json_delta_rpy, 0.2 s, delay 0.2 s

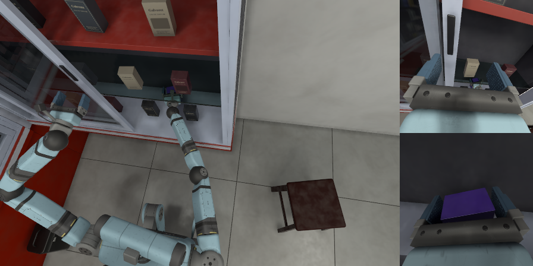R 949 99 871, 97 24 -9, 24 -97 0, 94. L 577 297 1384, 100 -2 1, -2 -100 0, 94. Camera 235 -328 2116, 33 16 -93, 17 -98 -10

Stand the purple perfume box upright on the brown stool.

{"right": {"grip": 0.68}}
